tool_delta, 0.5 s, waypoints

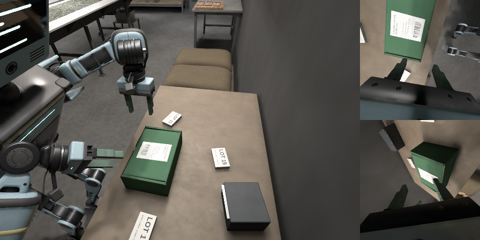R -205 444 317, 76 55 34, -62 77 14, 66. L -155 427 520, -1 100 -9, -98 1 21, 66. Base. Camera 625, -2 68 73, 100 3 0

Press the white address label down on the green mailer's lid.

done
